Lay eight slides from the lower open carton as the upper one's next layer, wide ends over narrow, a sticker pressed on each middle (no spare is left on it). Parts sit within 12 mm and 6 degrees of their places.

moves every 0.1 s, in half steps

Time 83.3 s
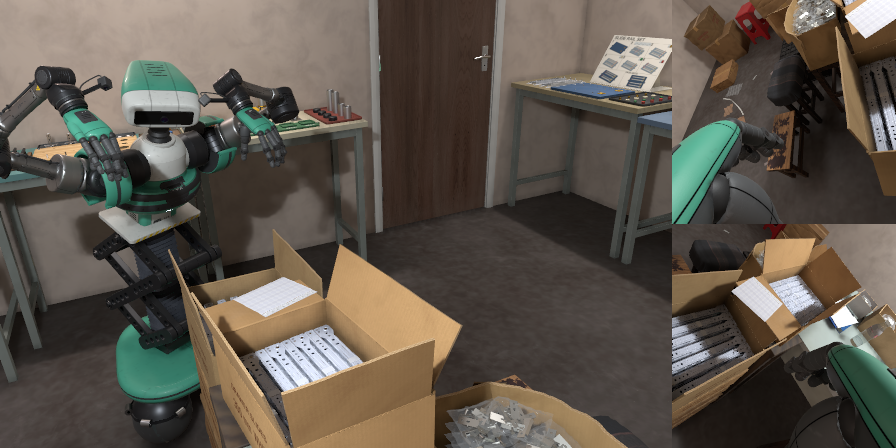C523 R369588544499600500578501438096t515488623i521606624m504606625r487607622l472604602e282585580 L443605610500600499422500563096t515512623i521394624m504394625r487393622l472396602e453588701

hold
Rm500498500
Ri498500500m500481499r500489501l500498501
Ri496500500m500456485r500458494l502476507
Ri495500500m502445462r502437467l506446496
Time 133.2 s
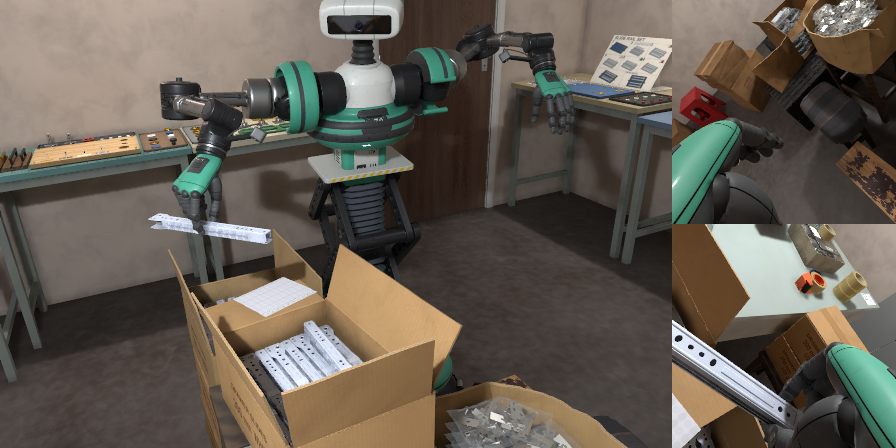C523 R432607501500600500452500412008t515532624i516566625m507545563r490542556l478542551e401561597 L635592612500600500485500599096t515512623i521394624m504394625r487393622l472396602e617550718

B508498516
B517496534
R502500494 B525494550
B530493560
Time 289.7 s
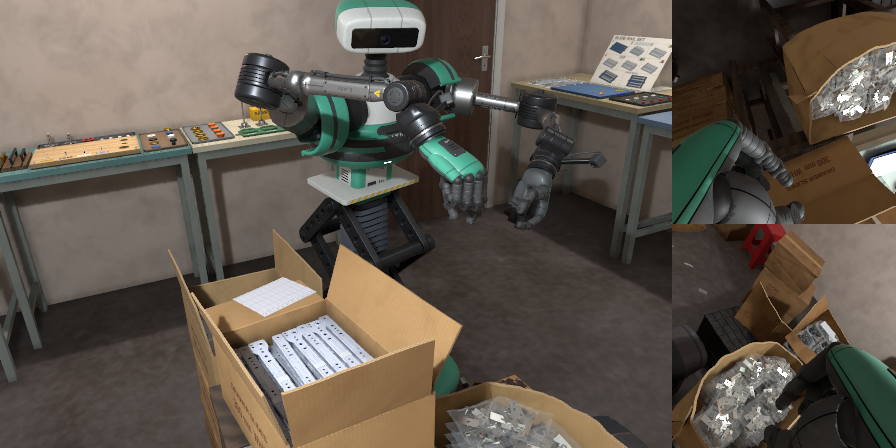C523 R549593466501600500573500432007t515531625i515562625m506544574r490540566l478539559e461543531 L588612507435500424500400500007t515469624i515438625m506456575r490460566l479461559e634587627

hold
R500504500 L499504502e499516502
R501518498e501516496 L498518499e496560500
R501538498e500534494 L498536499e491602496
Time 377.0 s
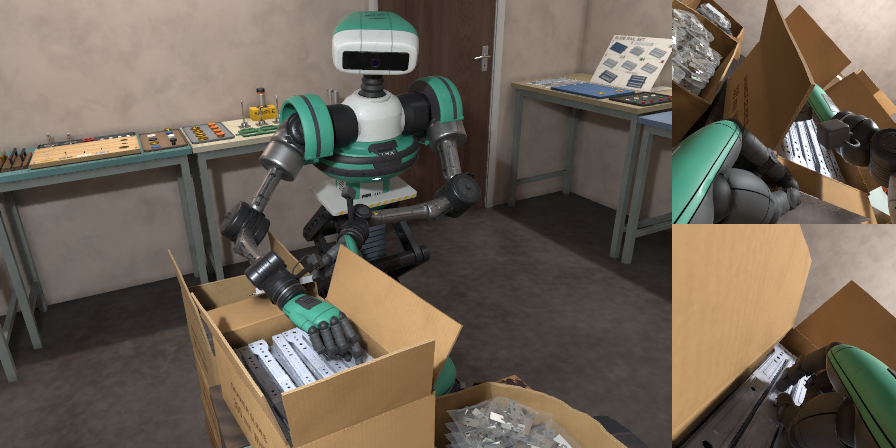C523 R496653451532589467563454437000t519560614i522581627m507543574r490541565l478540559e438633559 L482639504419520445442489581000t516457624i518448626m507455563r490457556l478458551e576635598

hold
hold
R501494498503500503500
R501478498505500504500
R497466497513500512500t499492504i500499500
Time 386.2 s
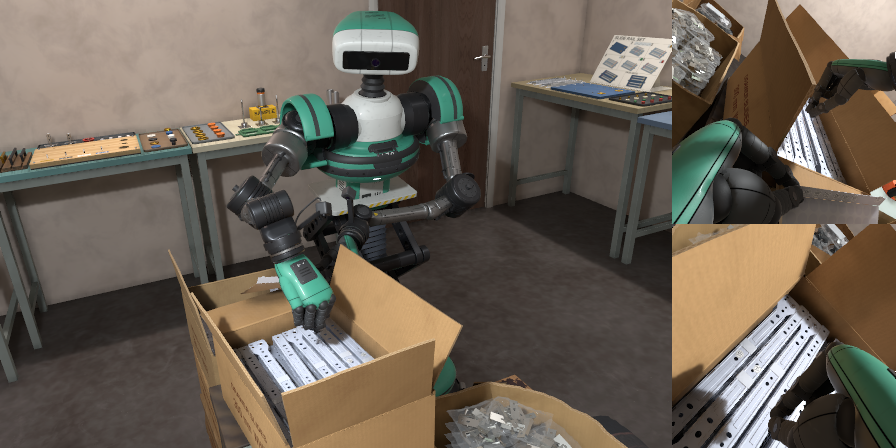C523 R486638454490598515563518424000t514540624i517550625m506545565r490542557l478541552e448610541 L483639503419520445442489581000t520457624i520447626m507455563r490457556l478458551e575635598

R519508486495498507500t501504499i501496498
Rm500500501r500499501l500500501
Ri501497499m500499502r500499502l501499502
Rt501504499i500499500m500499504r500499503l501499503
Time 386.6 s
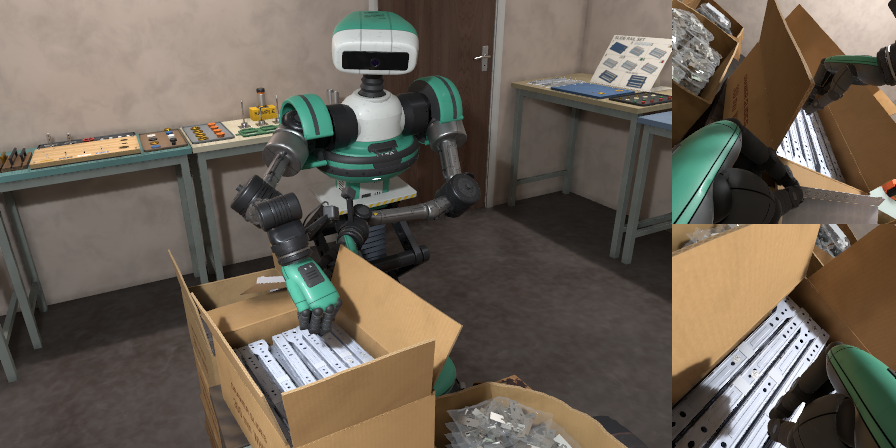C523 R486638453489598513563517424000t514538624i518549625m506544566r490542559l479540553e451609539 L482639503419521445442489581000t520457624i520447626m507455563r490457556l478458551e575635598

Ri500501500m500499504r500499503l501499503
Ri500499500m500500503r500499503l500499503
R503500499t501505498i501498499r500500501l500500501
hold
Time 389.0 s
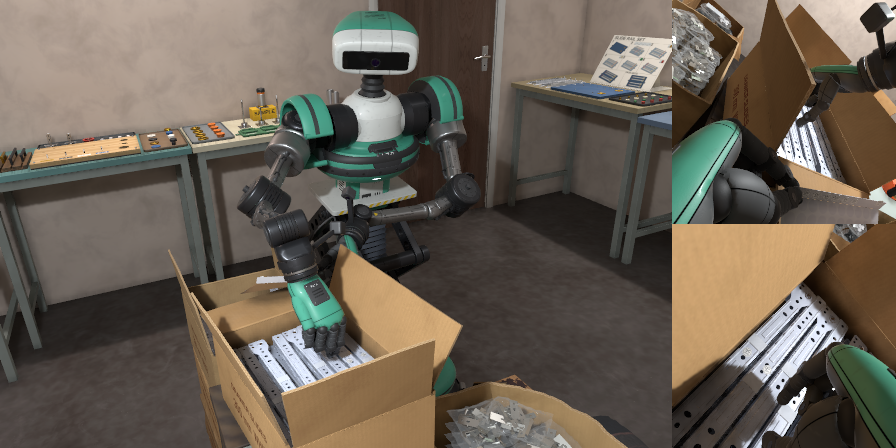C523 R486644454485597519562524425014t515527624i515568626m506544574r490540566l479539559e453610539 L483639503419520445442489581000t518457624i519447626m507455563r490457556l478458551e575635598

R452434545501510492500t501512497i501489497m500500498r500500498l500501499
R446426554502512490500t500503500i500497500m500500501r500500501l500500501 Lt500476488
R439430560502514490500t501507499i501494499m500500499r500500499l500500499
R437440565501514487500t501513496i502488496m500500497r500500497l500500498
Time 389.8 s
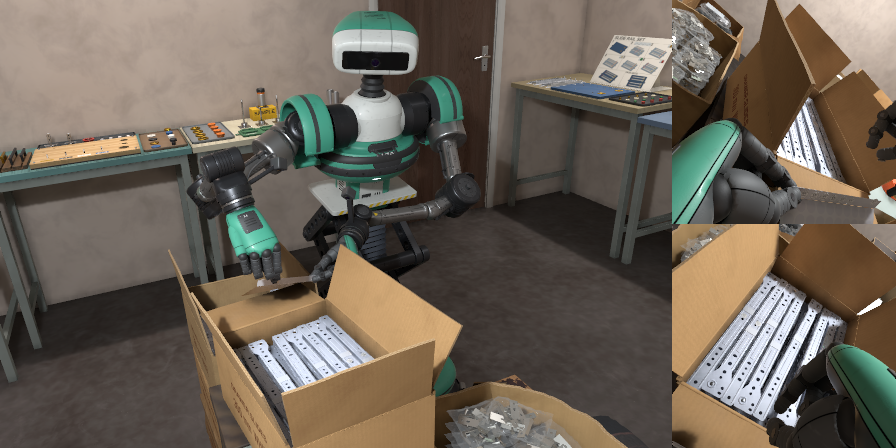C523 R462622479504598519548515414000t516537623i516558624m506543573r490540565l479539559e420609559 L482639503419521445442489581000t517456624i517447626m507455563r490457556l478458551e576635598

R452482554502512490500e456506556
R461498544501510492500
R473508530502508494500
R486504514
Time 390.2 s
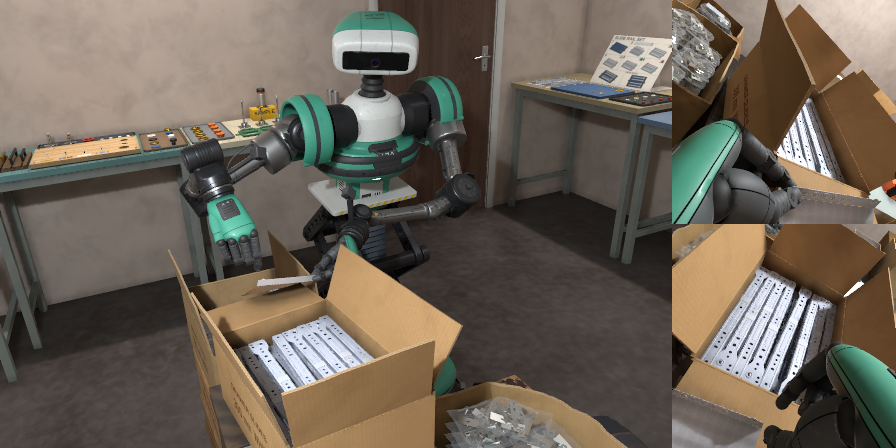C523 R455620488512598518542511410007t515531624i515563626m506543574r490540566l479539560e415614568 L482639503419521445442489581000t517456624i517447626m507455563r490457556l478458551e576635598

Lt499476489i505528486
hold
hold
R499500502
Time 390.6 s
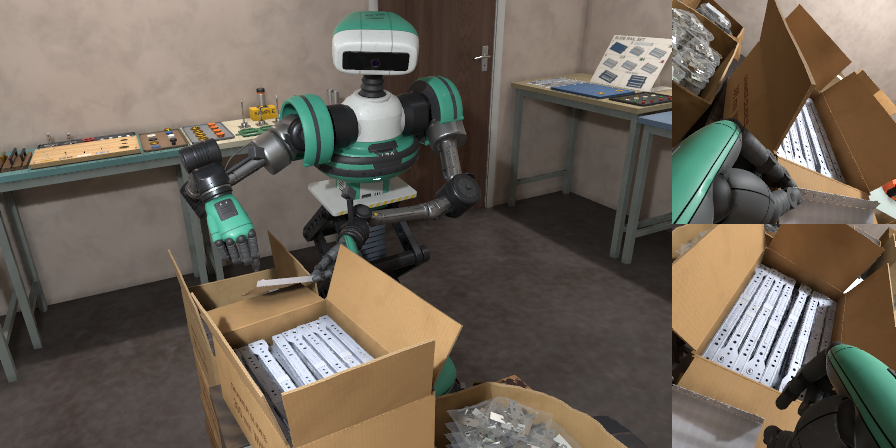C523 R454620488512598519542512410008t515531624i515563626m506543574r490540566l479539560e415614568 L482639503419521445442489581000t517456624i517447626m507455563r490457556l478458551e576635598

hold
R506516500504500500500
R516538498512498498500
R518548499513498499500
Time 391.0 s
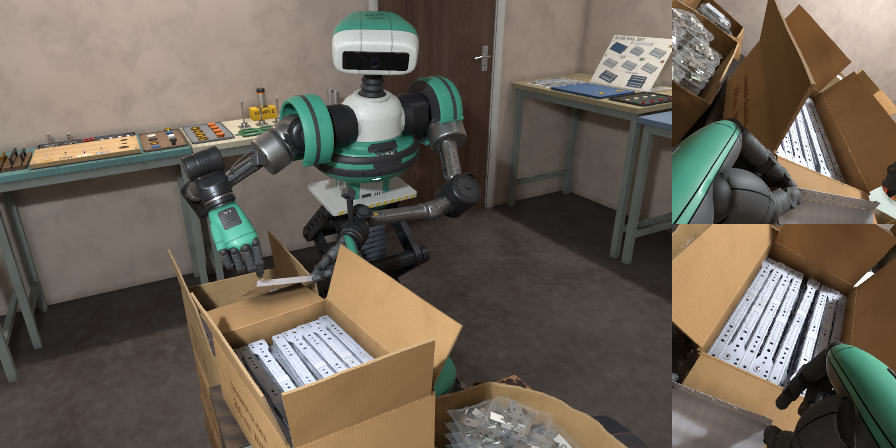C523 R456626488512596524543517411008t515531624i515563626m506543574r490540566l479539560e415614568 L482639503419521445442489581000t517456624i517447626m507455563r490457556l478458551e575635598

R512544503
R507530505 Lt498476488i505528485
R502512505500500500500
hold
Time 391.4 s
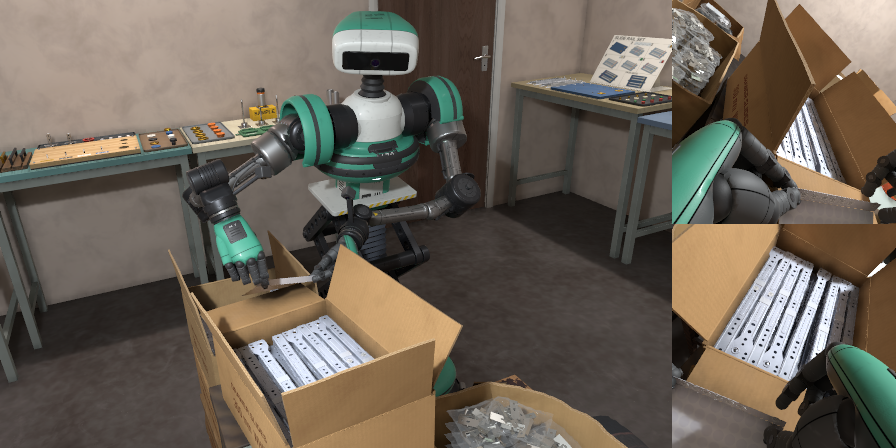C523 R457631489512596526543518411008t515531624i515563626m506543574r490540566l479539560e415616569 L482639503419521445442489581000t516457624i517448626m507455563r490457556l478458551e576635598

R500500500
Rt500501500
Rt500506500i500496500
hold
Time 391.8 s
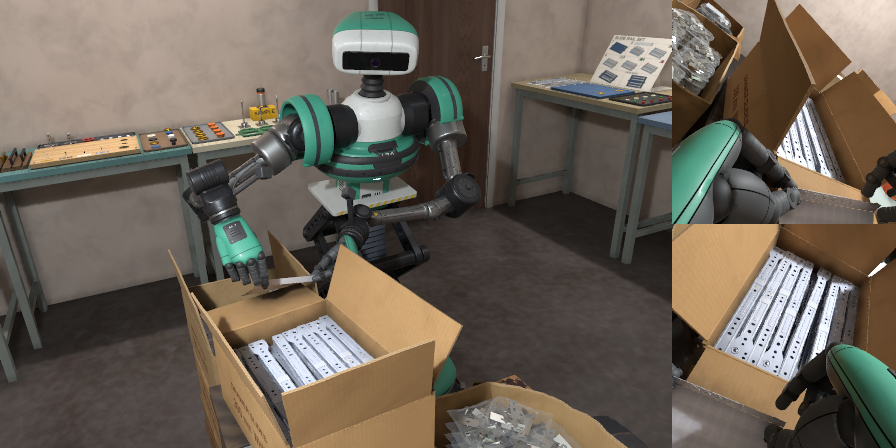C523 R457631489512596526543519411004t515534624i515562626m506543574r490540566l479539560e415616569 L482639503419521445442489581000t516457624i517448626m507455563r490457556l478458551e576635598

Rt500505500i501496500
Rt500505500i501496500
Rt500504500i501496500
Rt500505500i500496500
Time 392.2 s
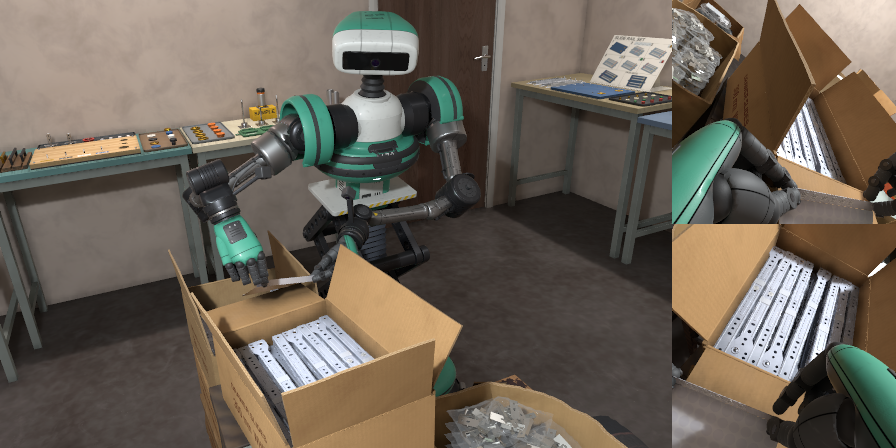C523 R457631489512596526543519411000t515539625i516557626m506543574r490540566l479539560e415616569 L482639503419521445442489581000t516457624i517448626m507455563r490457556l478458551e576635598

Rt500505500i500496500
Ri500495500
Rt500504499i500497499
Rt501505498i501495498m500500497r500500497l500500498
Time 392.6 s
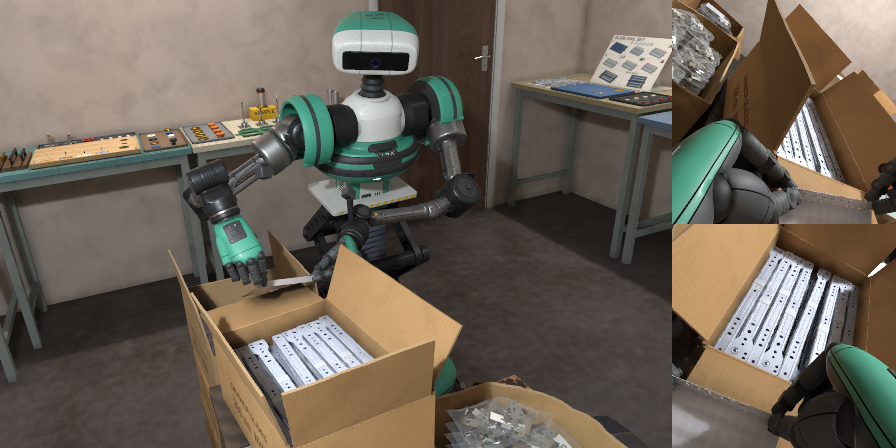C523 R457631489512596526543519411000t515542625i516554626m506543574r490540566l479539560e415616569 L482639503419521445442489581000t516457624i517448626m507455563r490457556l478458551e576635598

Rt501507498i501494498
Rm500500497r500500497l501500497
Rm500500497r500500497
R497504501503500497500m500500497l501501498
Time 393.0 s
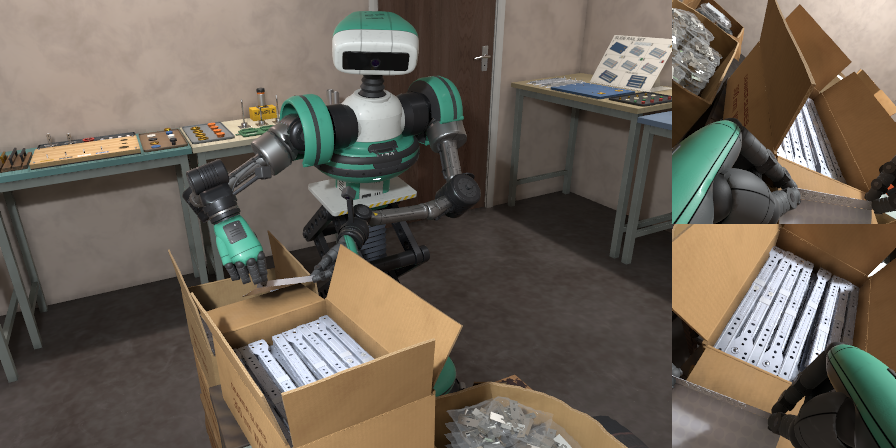C523 R457631489512596526543519412000t515543625i516554626m506544570r490540562l479539556e415616569 L482639503419521445442489581000t516457624i517448626m507455563r490457556l478458551e576635598

R496512500506502490500
R493518501509504484500
R493520501507504483500r500501499l500501499
R493518501507504483500
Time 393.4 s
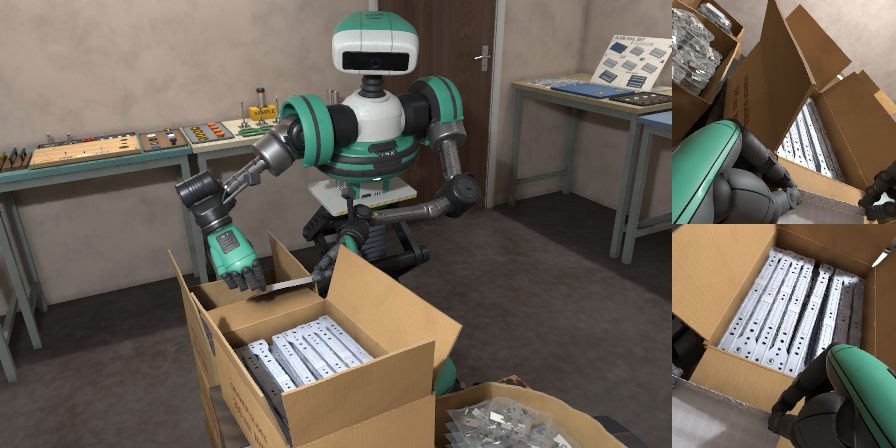C523 R456634489523592531543519411000t515543625i516554626m506543569r490541561l479540555e417620570 L482639503419521445442489581000t516457624i517448626m507455563r490457556l478458551e576635598

R495518502509504484500
R496514500507502488500
R494504498
R493498497
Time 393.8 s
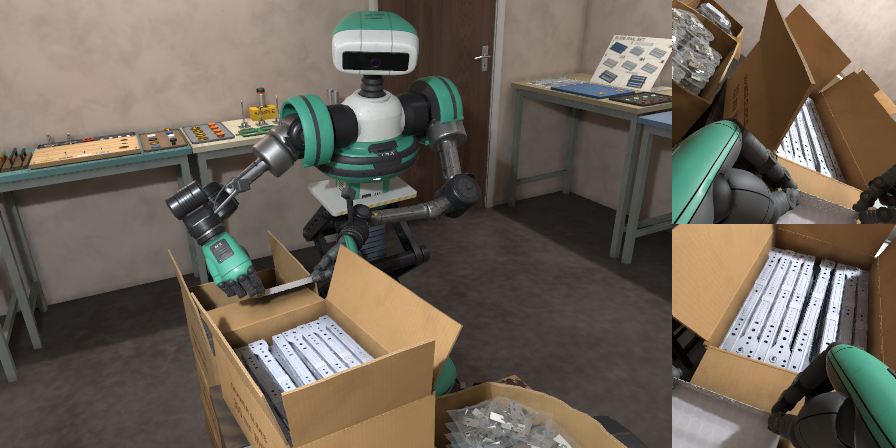C523 R455636489530589534543519412000t515543625i516554626m506543568r490541560l479541555e418622570 L482639503419521445442489581000t516457624i517448626m507455563r490457556l478458551e576635598

R493494497
R491494494
R491494494
R490494494
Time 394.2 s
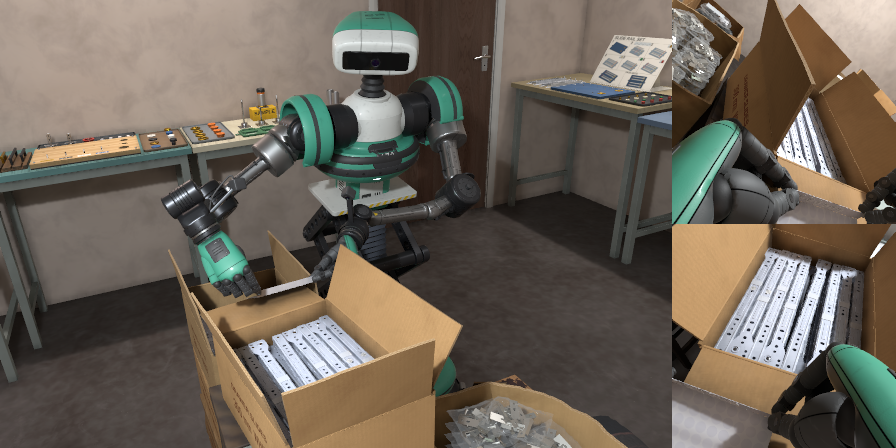C523 R453635488530589534543519412000t515543625i516554626m506543568r490541560l479541555e418621569 L482639503419521445442489581000t515457624i517448626m507455563r490457556l478458551e575635598

R490494494
R490494494
R491494496
R493494497
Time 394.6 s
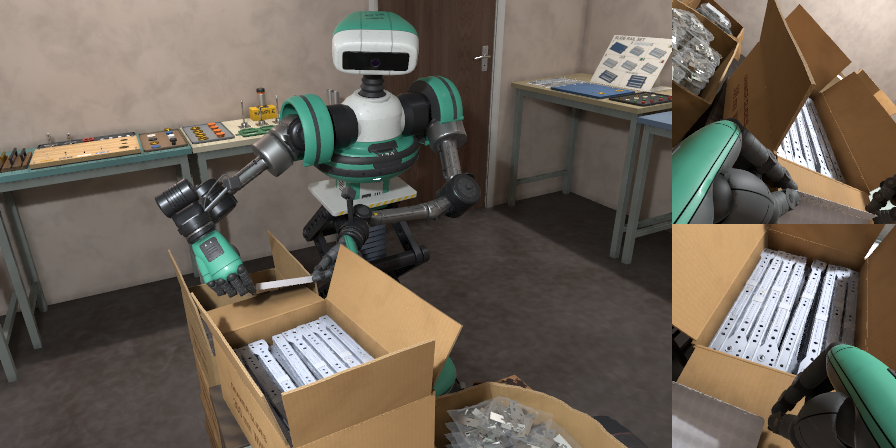C523 R451635487530589534543519412000t515543625i516554626m506543568r490541560l479541555e417619568 L482639503419521445442489581000t515457624i517448626m507455563r490457556l478458551e576635598

hold
hold
R505498498
R525496480495494507500
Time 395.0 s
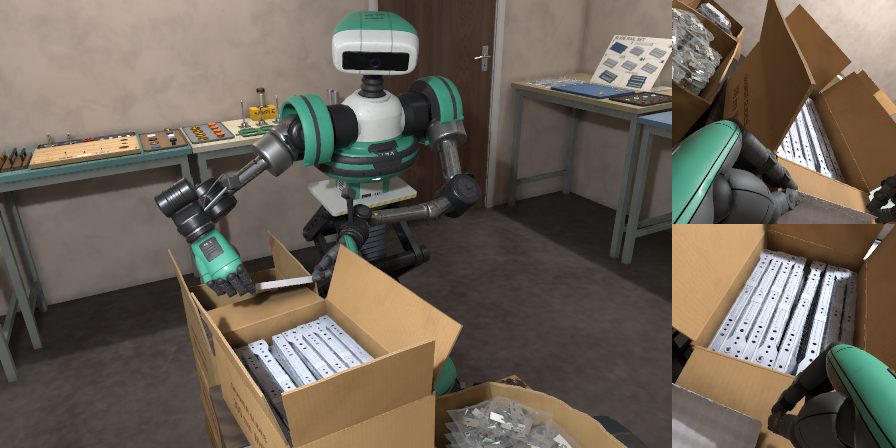C523 R451634487530589534543519412000t515543625i516554626m506543568r490541560l479541555e417619568 L482639503419521445442489581000t514457624i517448626m507455563r490457556l478458551e576635598

R549494459492488514500
R569492441490484520500
R579492433487482523500
R587494429485480522500
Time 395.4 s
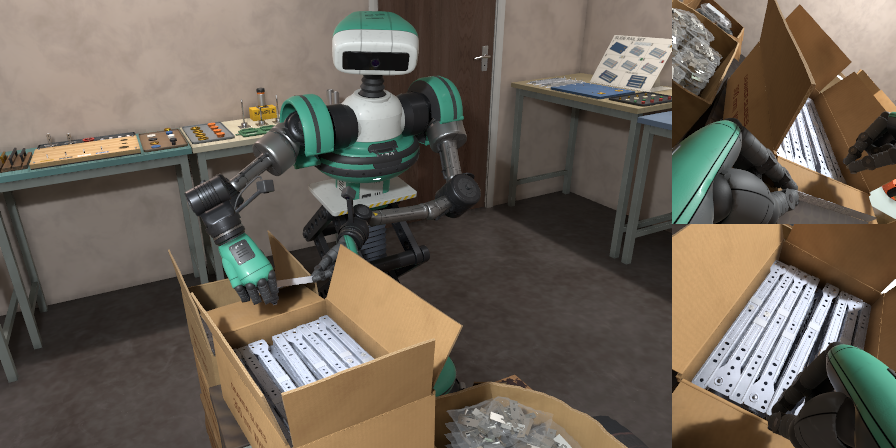C523 R465633473512595529551520416000t515543625i516554626m506543568r490541560l479541555e425613556 L482639503419521445442489581000t514457624i517448626m507455563r490457556l478458551e575635598

R589498428482478523500
R587508429480478522500
R580518431481480520500
R567524441483484515500
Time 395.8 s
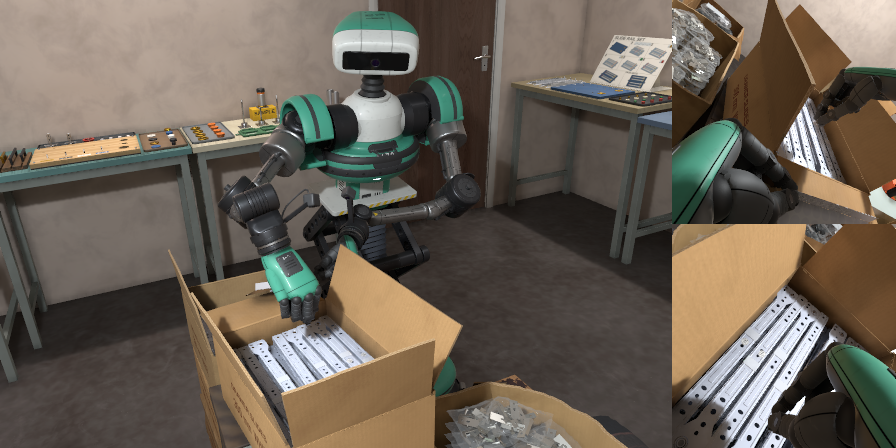C523 R481635458494598519560519422000t515543625i516554626m506543568r490541560l479541555e443611543 L482639503419520445442489581000t514457624i517448626m507455563r490457556l478458551e575635598

R554522453487488512500
R531516471491492507500
hold
hold
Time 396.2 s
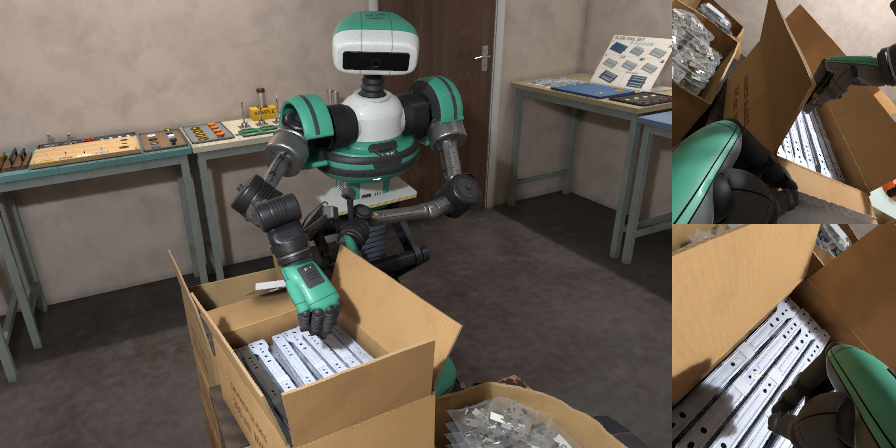C523 R486638453489598514563517425000t515543625i516554626m506543568r490541560l479541555e451609539 L482639503419520445442489581000t514457624i517448626m507455563r490457556l478458551e575635598

hold
Lt502476488i505527486
Rt500505498m500500499
R502508501501500503500t500502499i500498499
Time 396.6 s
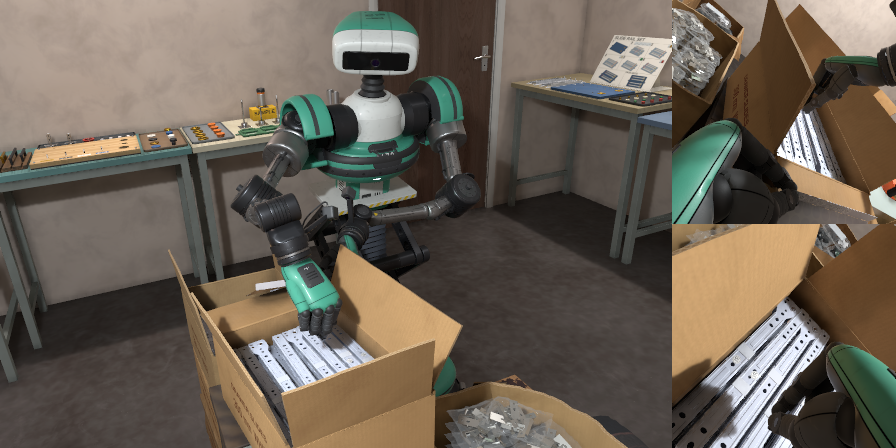C523 R486638453489599513563517424000t515543625i516554626m506543568r490541560l479541555e451609539 L482639503419521445442489581000t514457624i517448626m507455563r490457556l478458551e576635598

R502516501503500503500t500499500i500501500m500500501
R503522499505500504500t500499500m500500501
R503522499505500504500t500498500i500502500
R504524501505500504500t500498500i500502500
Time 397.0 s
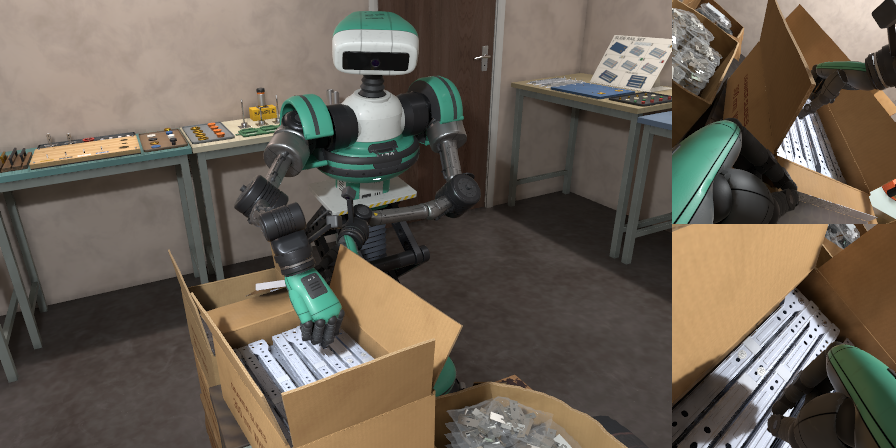C523 R487642453487598516563521425000t515541625i516556626m506543569r490541560l479541555e453610539 L482639503419521445442489581000t514457624i517448626m507455563r490457556l478458551e576635598

R502522501505500504500t500495500i499504500
R502514501t500490500i499509500m500500502r500500502l500500502
R502504501t500487500i499511500r500499503
Rm500500502r500498503
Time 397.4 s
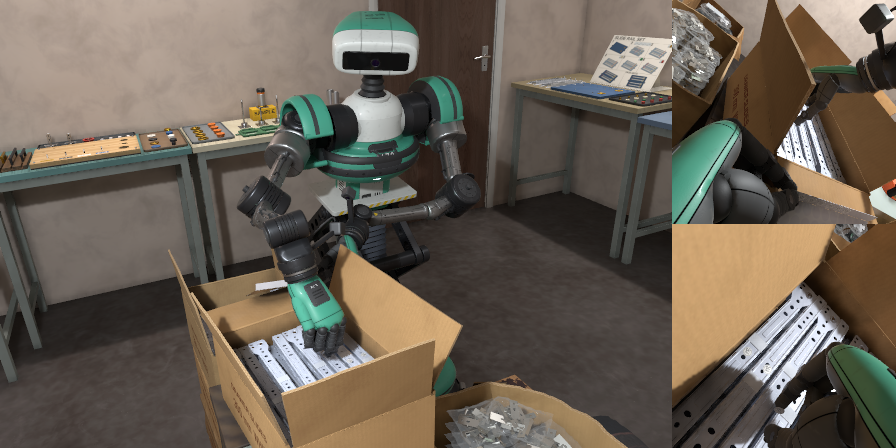C523 R487646453485597519562524426009t515530625i515565626m506544571r490541563l479541556e454610538 L482639503419521445442489581000t514457624i517448626m507455563r490457556l478458551e576635598

Rm500500502r500499503l500500502
Rm500500502
Rm500500502
Rt498501500i500500499r500500501
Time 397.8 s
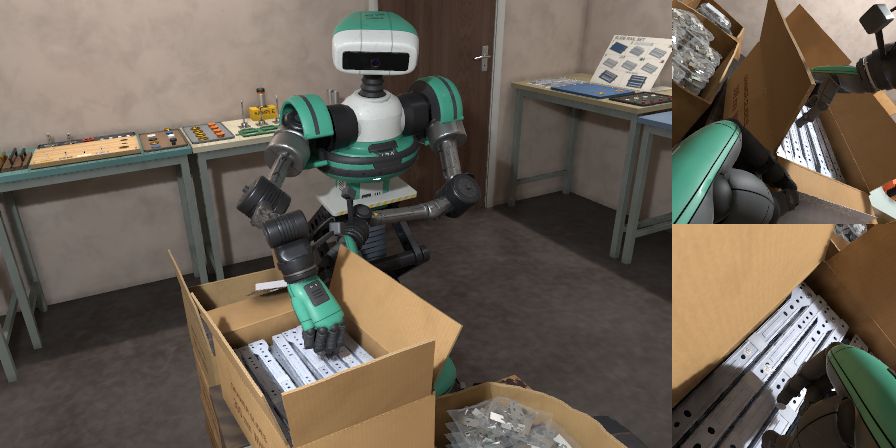C523 R487646453485597519562524425014t515527625i515568626m506543573r490540565l478541558e454610538 L482639503419521445442489581000t514457624i517448626m507455563r490457556l478458551e576635598

Rt499506499
hold
Rt501506499
Rt501505499
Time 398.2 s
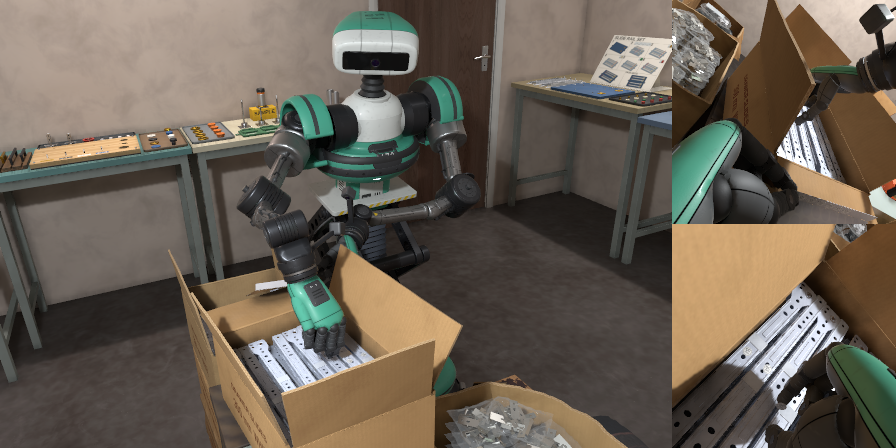C523 R487646453485597519562524425008t514533624i515568625m506544573r490540566l478541558e454610538 L482639503419521445442489581000t514457624i517448626m507455563r490457556l478458551e576635598

Rt501505499
Rt501505498
Rt501505498
Rt501505498
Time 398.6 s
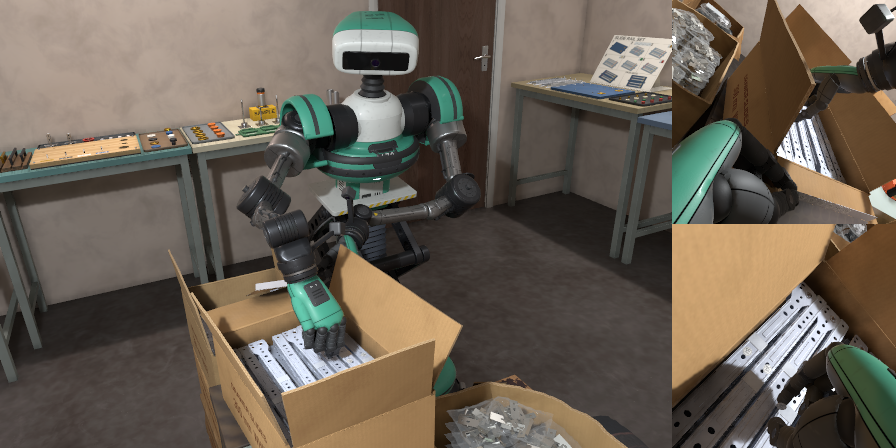C523 R487646453485597519562524425002t515538622i515568625m506544573r490540566l478541558e454610538 L482639503419521445442489581000t514457624i517448626m507455563r490457556l478458551e576635598

Rt501504499
hold
Rt500503499
Rt500503499
Ri501499500 Lt503475488
Rt501502500
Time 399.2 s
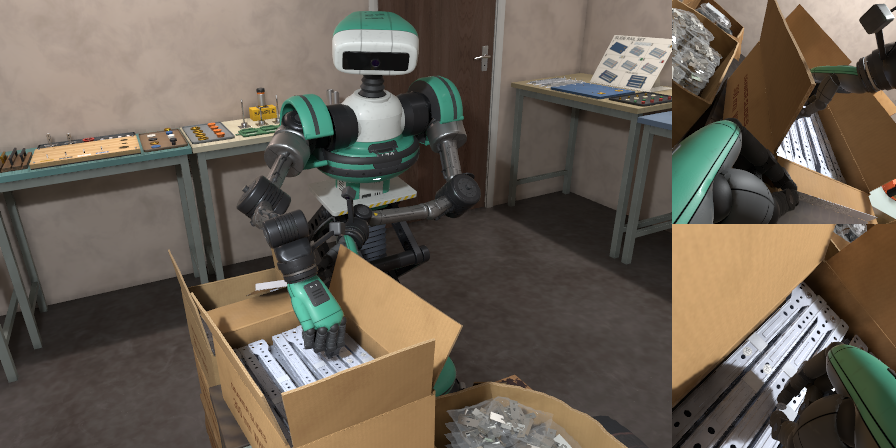C523 R487646453485597519562524425000t516544620i516568625m506544573r490540566l478541558e454610538 L482639503419521445442489581000t514457624i517448626m507455563r490457556l478458551e576635598

Rt501502500
Ri501499500
Rt500503499
Rt500503499i501499500
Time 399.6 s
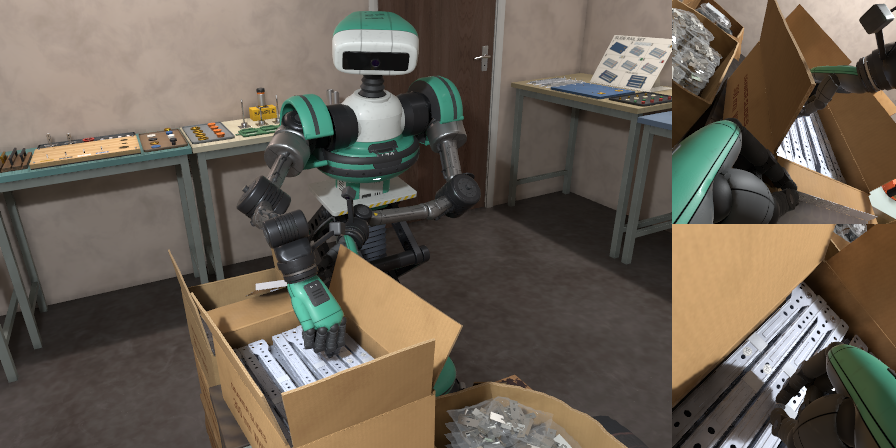C523 R487646453485597519562524425000t517546620i517566625m506544573r490540566l478541558e454610538 L482639503419521445442489581000t515457624i517448626m507455563r490457556l478458551e576635598

Rt500503499i501499500
Rt501503499i501499500
Ri501499500
Rt501502499i501499500
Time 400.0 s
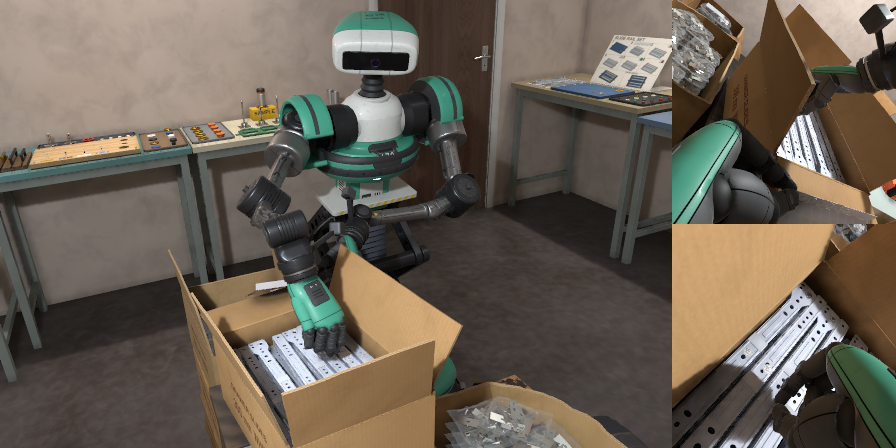C523 R487646453485597519562524425000t517550619i518565625m506544573r490540566l478541558e454610538 L482639503419521445442489581000t515457624i517448626m507455563r490457556l478458551e576635598

Rt500502499i501499500
Ri501499500
Rt500502499i501499500
Ri501499500
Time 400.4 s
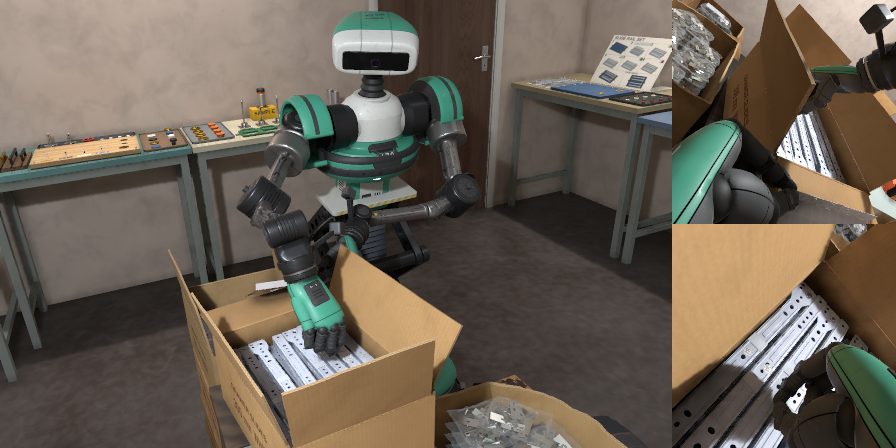C523 R487646453485597519562524425000t518552618i519564625m506544573r490540566l478541558e454610538 L482639503419521445442489581000t515457624i517448626m507455563r490457556l478458551e576635598

Rt501502499
Ri501499500
Rt501502499
hold
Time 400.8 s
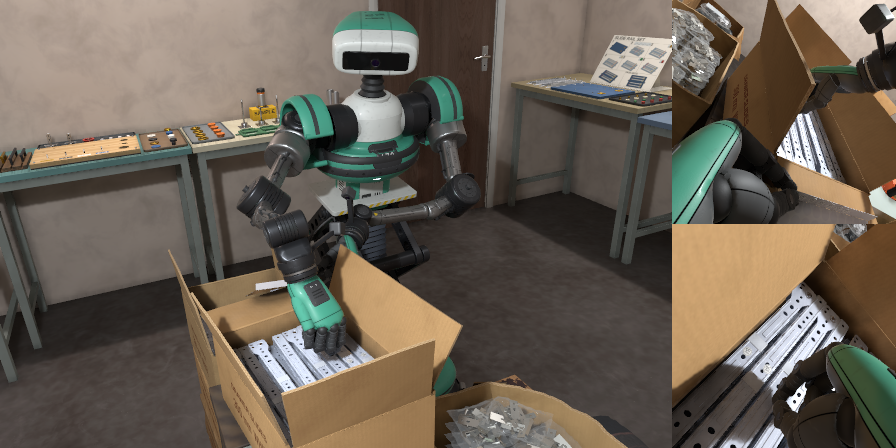C523 R487646453485597519562524425000t518553617i521564625m506544573r490540566l478541558e454610538 L482639503419521445442489581000t515457624i517448626m507455563r490457556l478458551e576635598

Rt500502499
Rt499502499
Rt499502499i501499500
Rt499502499
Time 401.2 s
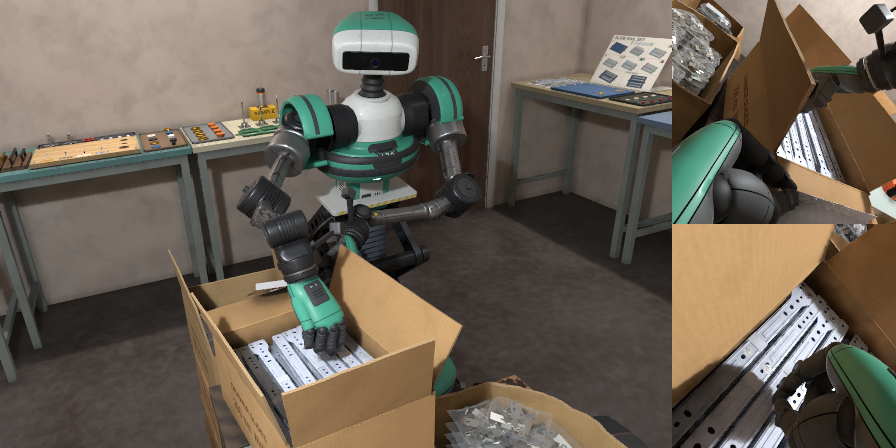C523 R487646453485597519562524425000t518554617i521564625m506544573r490540566l478541558e454610538 L482639503419521445442489581000t515457624i517448626m507455563r490457556l478458551e576635598

hold
Rt500501500
Rt501501500
Ri499499500
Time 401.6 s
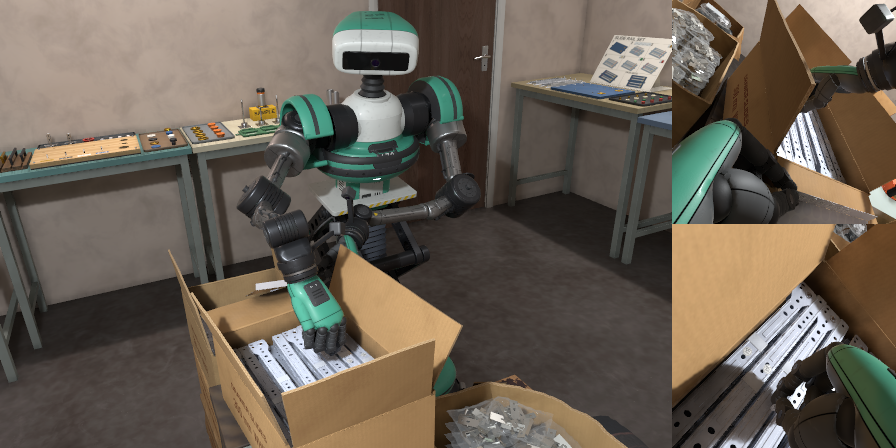C523 R487646453485597519562524425000t517556616i522564625m506544573r490540566l478541558e454610538 L482639503419521445442489581000t515457624i517448626m507455563r490457556l478458551e576635598

hold
Rt501501500
hold
Ri500499500
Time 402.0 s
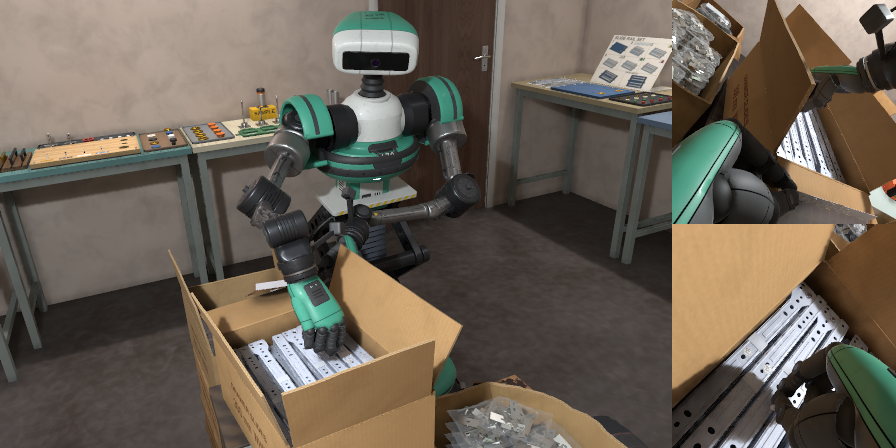C523 R487646453485597519562524425000t518556616i521563626m506544573r490540566l478541558e454610538 L482639503419521445442489581000t515457624i517448626m507455563r490457556l478458551e576635598

R500504494
R501510487
R503510486
R506508490496500499500
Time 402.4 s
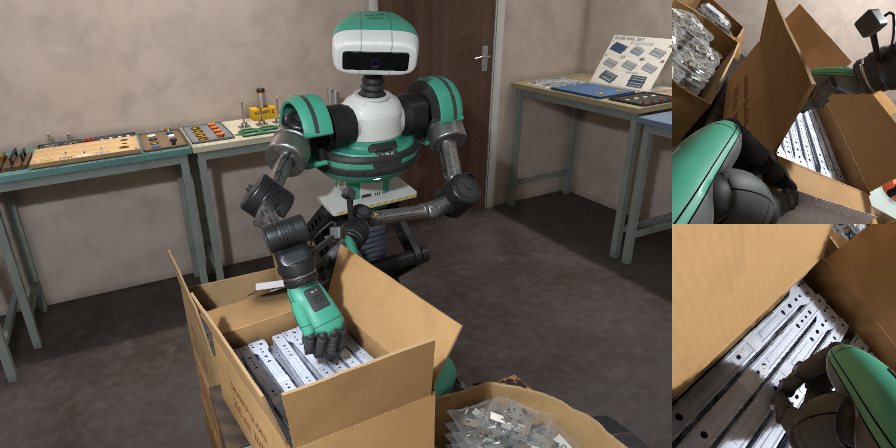C523 R487647451485597519562524425000t518556616i521563626m506544573r490540566l478541558e457609538 L482639503419521445442489581000t515457624i517448626m507455563r490457556l478458551e576635598

R509506495490500494500
R505508498486500488500
R503506499487500488500t500501499
hold
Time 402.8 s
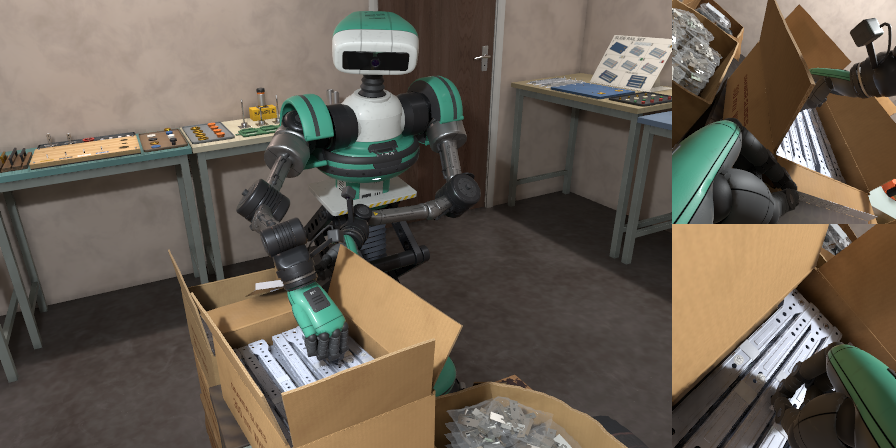C523 R489648450491599511563514424000t518556617i521562625m506544573r490540566l478541558e453613540 L482639504419520445442489581000t515457624i517448626m507455563r490457556l478458551e576635598

hold
Ri500501501
R500500500
Ri500502501
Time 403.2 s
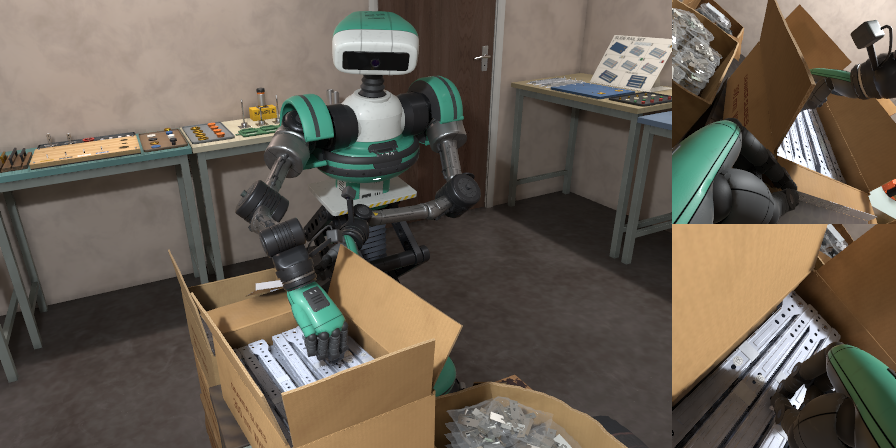C523 R489648449492599510564513424000t518556616i521562626m506544573r490540566l478541558e453613540 L482639503419520445442489581000t515457624i517448626m507455563r490457556l478458551e576635598

hold
Lt504475488
Rt501501500
Ri501500500
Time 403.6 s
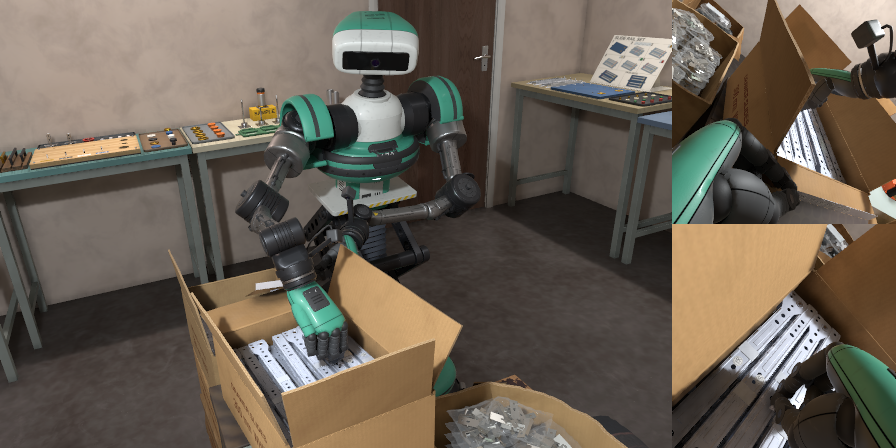C523 R489648449492599510564513424000t518556616i521562626m506544573r490540566l478541558e453613540 L482639503419520445442489581000t515457624i517448626m507455563r490457556l478458551e576635598

R502504501493500495500t500501500i501500500
R503510499481500484500i500499500
R502514501469500475500i499500500
R499516502463500470500t500502499
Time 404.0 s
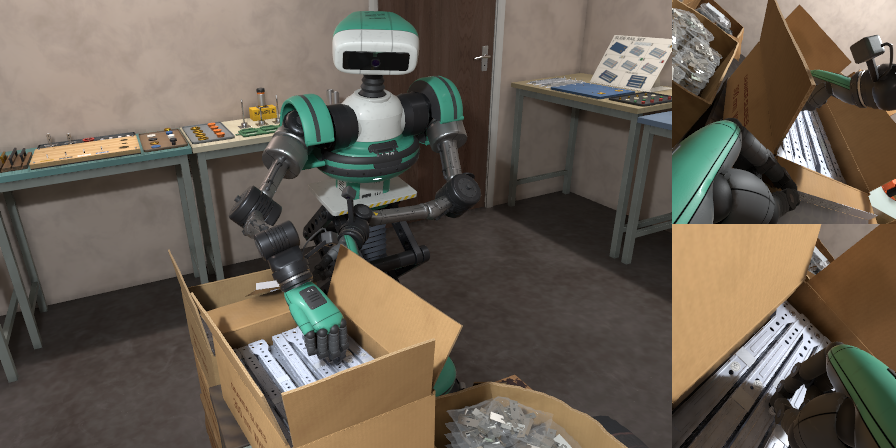C523 R490649449502600497564496423000t518555617i521561626m506544573r490540566l478541558e446619545 L483639504419520445442489581000t515457624i517448626m507455563r490457556l478458551e576635598

R499518502463500468500i500501500
R500518500466500471500
R501516498471502475500t501501499i500499500
R501514498476502480500t500501499i500499500
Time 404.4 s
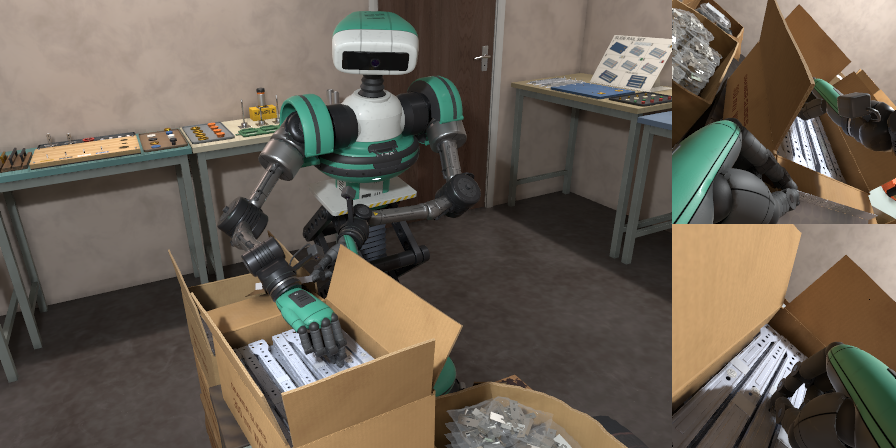C523 R491650448523593472560464428000t518556616i521564626m506544573r490540566l478541558e438629555 L482639504419521445442489581000t515457624i517448626m507455563r490457556l478458551e576635598

R500512500482500486500
hold
Ri500499500
hold
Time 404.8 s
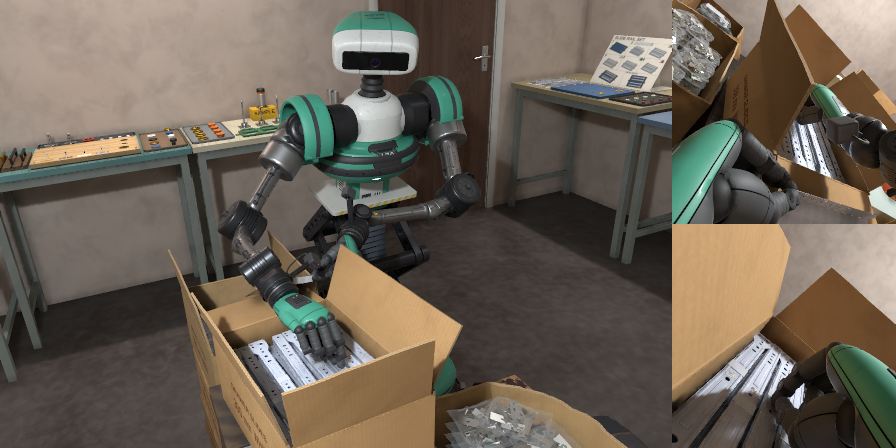C523 R491651448529589465557454432000t518556616i521564626m506544573r490540566l478541558e437632559 L482639504419520445442489581000t515457624i517448626m507455563r490457556l478458551e576635598

hold
hold
Rt501502500
Rt501501500i500499500
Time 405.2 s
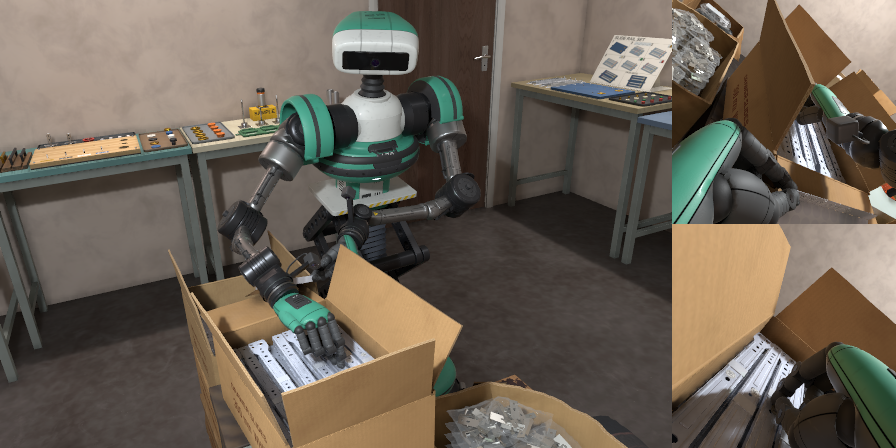C523 R491651448529589465557454432000t518556616i521564627m506544573r490540566l478541558e437632559 L482639504419520445442489581000t515457624i517448626m507455563r490457556l478458551e576635598

Rt501500500
Rt500499501
hold
hold
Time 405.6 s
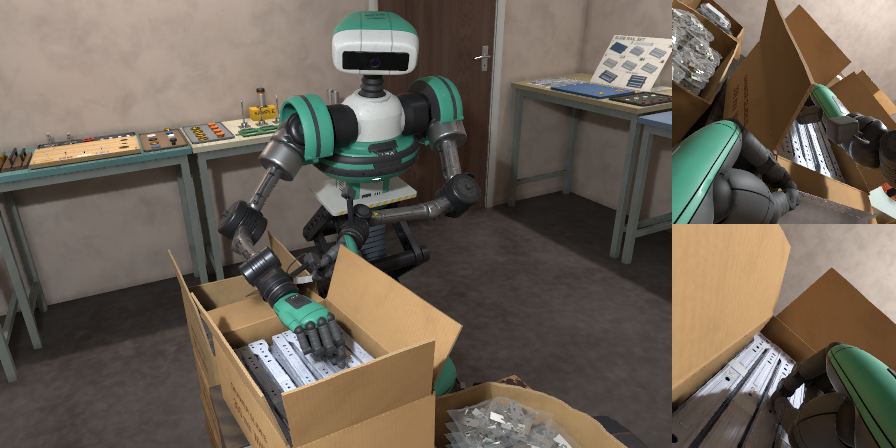C523 R491651448529589465557454432000t518556617i521565627m506544573r490540566l478541558e437632559 L482639504419520445442489581000t515457624i517448626m507455563r490457556l478458551e576635598

Rt500499501i500499500
Rt500498501
hold
hold
